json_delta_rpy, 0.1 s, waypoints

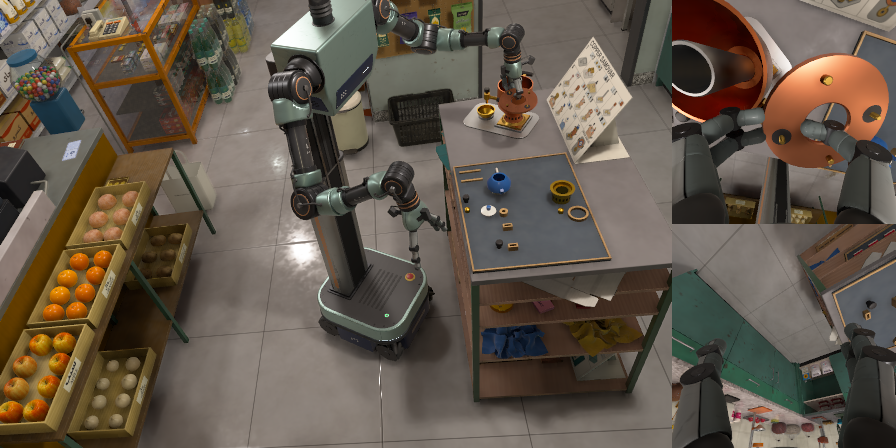R 522 -349 1142, 29 0 -96, 0 100 0, 126, tips 0 -75 146, 12 74 147, -12 74 147. L 467 502 1068, 5 5 -100, 67 -74 0, 34, tips 0 25 130, 12 -26 130, -12 -25 130. Base. Camera 1001 -1210 2268, -48 52 -70, 84 51 -19

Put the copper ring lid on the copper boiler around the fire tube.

{"right": {"position": {"x": -2.2, "y": 0.4, "z": 1.0}, "rotation": {"roll": 0.0, "pitch": 0.1, "yaw": 0.0}, "thumb": {"thumb_x": 0.0, "thumb_y": 0.1, "thumb_z": 0.0}, "index": {"index_x": 0.0, "index_y": -0.1, "index_z": 0.0}, "middle": {"middle_x": 0.0, "middle_y": -0.1, "middle_z": 0.0}}, "left": {"position": {"x": -4.2, "y": 22.8, "z": 14.9}, "rotation": {"roll": 0.7, "pitch": 0.5, "yaw": -10.6}, "grip": 0.15, "thumb": {"thumb_x": 0.0, "thumb_y": -11.7, "thumb_z": -7.6}, "index": {"index_x": 0.0, "index_y": 8.4, "index_z": -3.0}, "middle": {"middle_x": 0.0, "middle_y": 7.5, "middle_z": -1.9}}}
